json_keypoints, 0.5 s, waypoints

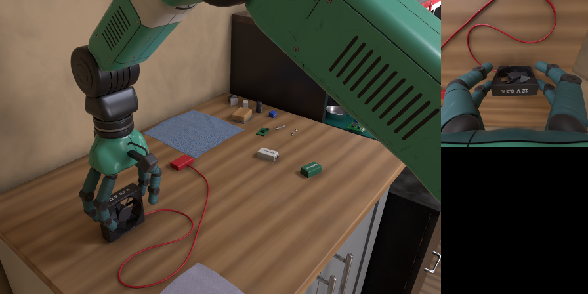R 641 -13 65, 0 0 -100, 0 100 0, 72, tips 18 -44 146, 18 44 147, -18 47 147, -18 -48 146. Camera 167 296 499, 56 -66 -50, -76 -65 1
{"arm": {"points": [641.8, -13.1, 185.0, 641.5, -59.3, 65.1, 641.4, 32.9, 64.9], "thumb": [18.4, -44.4, 146.5], "index": [18.4, 43.8, 146.8], "middle": [-18.4, 46.9, 146.6], "ring": [-18.4, -47.5, 146.3]}}

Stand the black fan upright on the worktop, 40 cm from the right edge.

{"arm": {"points": [641.8, -13.1, 185.2, 641.6, -43.9, 65.2, 641.5, 17.4, 65.1], "thumb": [18.4, -32.4, 145.6], "index": [18.4, 24.7, 144.8], "middle": [-18.4, 26.1, 144.7], "ring": [-18.4, -26.1, 144.7]}}
